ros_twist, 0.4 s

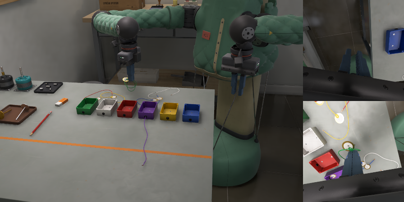R 750 80 96, 0 0 -100, -90 -43 0, 0. L 599 501 131, 0 0 -100, 30 -95 0, 13. Camera 1377 1035 569, -54 -71 -46, -78 62 -4

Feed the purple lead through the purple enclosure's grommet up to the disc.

right_twist: {linear: {x: -0.115, y: -0.105, z: -0.073}, angular: {x: 0.01, y: 0.00, z: -0.52}}
right_gripper: {position: 0.000}
left_twist: {linear: {x: -0.001, y: 0.000, z: 0.001}, angular: {x: 0.00, y: 0.00, z: 0.00}}
left_gripper: {position: 0.013}
